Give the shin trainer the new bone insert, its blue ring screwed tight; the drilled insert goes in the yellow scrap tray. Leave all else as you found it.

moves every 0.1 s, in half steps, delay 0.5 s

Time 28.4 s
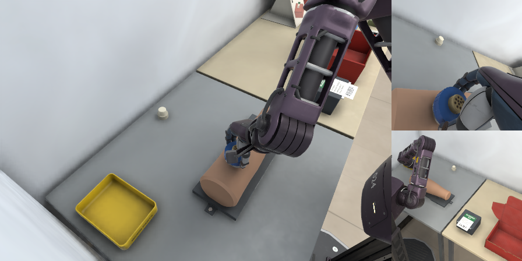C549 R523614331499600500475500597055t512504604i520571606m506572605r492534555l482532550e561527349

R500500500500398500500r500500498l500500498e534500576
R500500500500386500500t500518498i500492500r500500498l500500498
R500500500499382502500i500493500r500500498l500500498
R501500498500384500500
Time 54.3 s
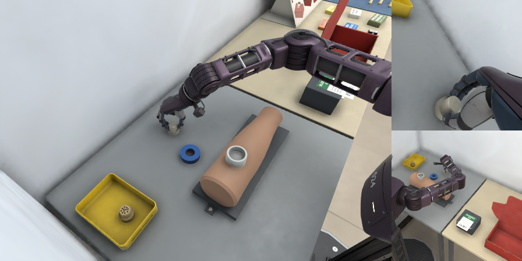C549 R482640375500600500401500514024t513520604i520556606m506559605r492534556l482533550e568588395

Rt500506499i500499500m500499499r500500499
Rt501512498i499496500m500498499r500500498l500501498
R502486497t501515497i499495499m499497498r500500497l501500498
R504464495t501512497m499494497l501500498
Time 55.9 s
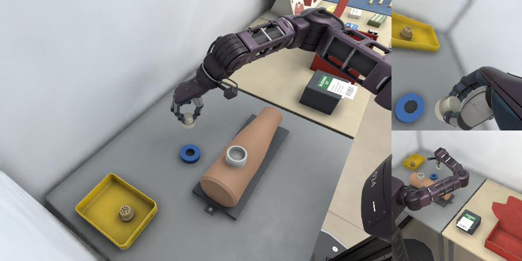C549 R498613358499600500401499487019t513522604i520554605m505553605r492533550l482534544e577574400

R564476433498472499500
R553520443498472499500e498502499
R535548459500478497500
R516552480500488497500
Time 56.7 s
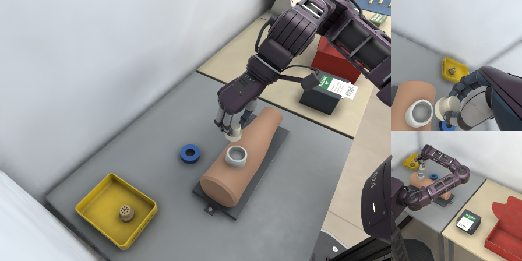C549 R522599332499600500414500449019t512522604i520554605m505553605r492535548l482535543e578567400

Rt501512497
hold
R501504498
R501508498
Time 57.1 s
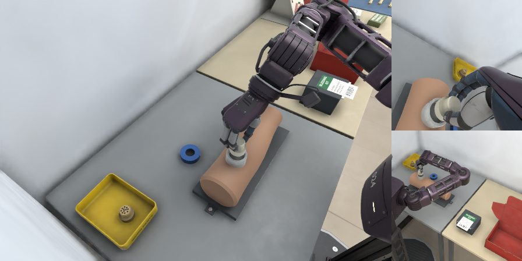C549 R523605330500600500415500447019t512522604i520554605m506553605r491536547l482535543e578569400

R501510498
R501510498
R500512497
R500512497
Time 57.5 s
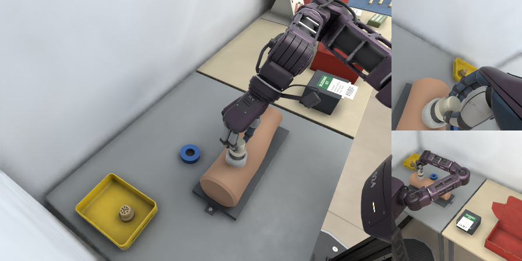C549 R523605330500600500415500447019t512522604i520554605m505553605r491536547l482535543e578570400

R500510497
R501510498
R501512498
R502512497
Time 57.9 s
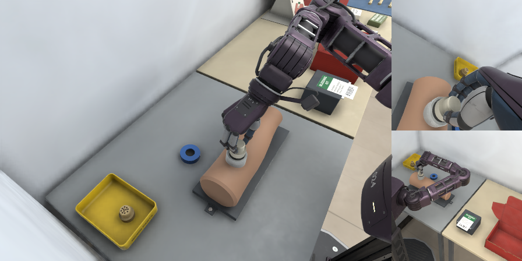C549 R524607330500600500415500447019t512522604i520554605m505553605r491536547l482535543e578571400

R500510497
R500510497
hold
hold
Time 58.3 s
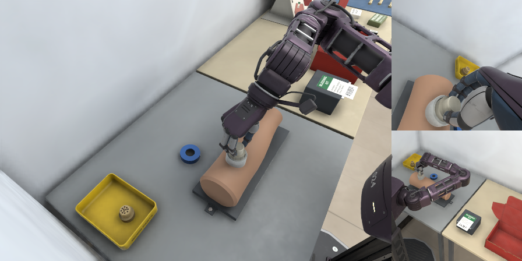C549 R524610331500600500415500447019t513522604i520554605m505553605r491536547l482535543e578573400

R500500497t500514496i499493498m500493497
hold
hold
R501500498
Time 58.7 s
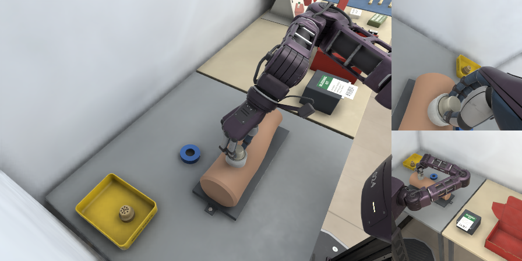C549 R523612330500600500415500447019t512522604i520554605m505553605r491536547l482535543e578574400

hold
hold
Rt500508499i499496499m500496499
R500500497500502500500t500501500i500499500m500499500
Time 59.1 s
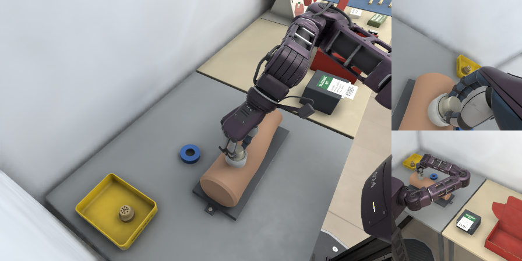C549 R523612330500600500415500447019t512522604i520553605m505553605r491536547l482535543e578574400

Rt500498500i500502500m500502500
R501496498500498500500t500497500i500504500m500504500
R501478498t500492500i500511500m500511500r500500501l500500501
R500456497t501480500i500522500m500522500r500499503
R498430499502490501500t501479500i500524500m500524500l501498504
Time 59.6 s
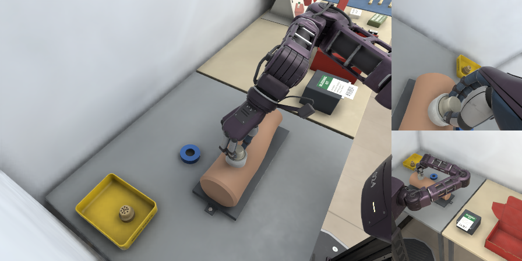C549 R523612330500600500415500447020t512521605i520554605m505553605r491536547l482535543e578574400

R493416502502480501500r500498505l500499503
R476428514500476500500r500500503l501498503
R458462528500476500500r500500503l501499502
R447516535500474500500l501499502
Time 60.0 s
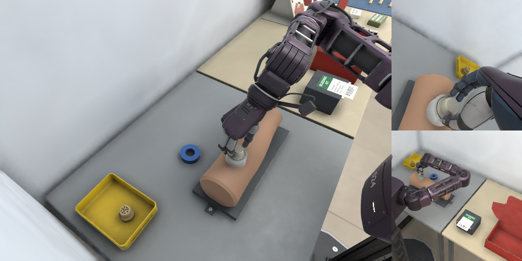C549 R524609331500600500415500447034t512515605i520561606m505561605r491536548l481535544e578573400

R449562536500474500500r500500502
R451588533500476500500l500500501
R455594531500476500500l500500501e484556495
R456592529502476501500r500500501e482550491
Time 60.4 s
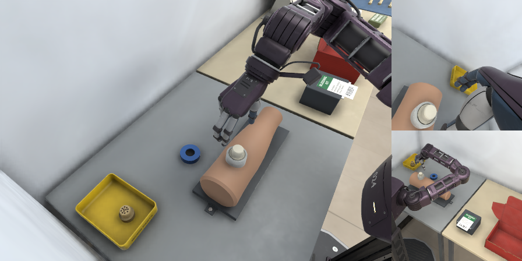C549 R519594334500600500425500434073t513496605i520582605m505582605r491535553l482533548e577567399

R456590529502476501500
R456588529502474501500r500499501
R460582527500474503500
R467568522500476503500
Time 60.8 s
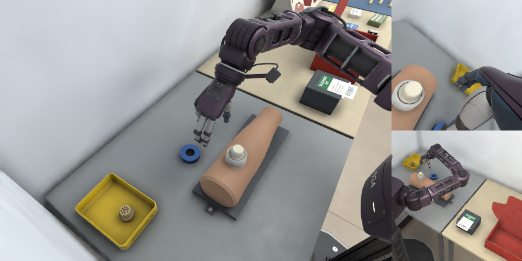C549 R508610341501600499438500421073t513496605i520582605m505582605r491534554l482532549e574578398

R476550514502478501500
R488526506502486501500
R496508502502494501500
R501500498
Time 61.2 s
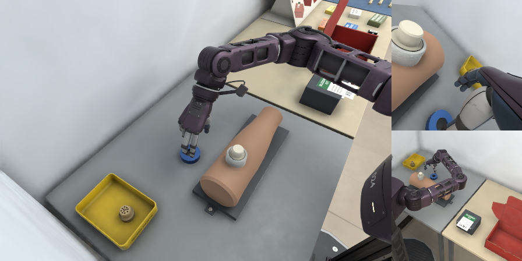C549 R500626347501600500451500413073t513496605i520582605m505582605r491534555l482532550e570587396

hold
hold
hold
R501498498
